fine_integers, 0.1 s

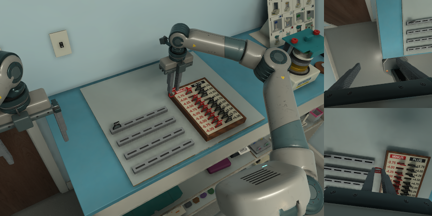R 673 -232 140, 0 1 -100, -1 -100 -1, 23. L 502 319 327, 0 0 -100, 0 -100 0, 128. Base. Camera 21 271 917, 55 -38 -74, -52 -85 5
67271,-23229,14008,-31356,199,-53,2278,50153,31862,32746,31410,21,-28,12800,0,0,0

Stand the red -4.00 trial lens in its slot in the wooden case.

67093,-29915,14016,-31410,206,-14,0,50151,31880,32755,31409,19,-26,12800,-7,2,0
